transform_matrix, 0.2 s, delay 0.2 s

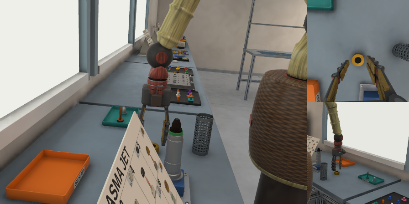R 531 207 58, 0 0 -100, -97 -25 0, 60. Camera 349 1022 460, 21 -92 -31, -97 -25 8
matrix: 0.247 -0.969 0.000 0.531 -0.969 -0.247 0.003 0.207 -0.003 0.000 -1.000 0.058; gripper: 0.060

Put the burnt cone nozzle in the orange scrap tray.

matrix: 0.020 -1.000 -0.005 0.516 -1.000 -0.020 -0.001 0.233 0.001 0.005 -1.000 0.163
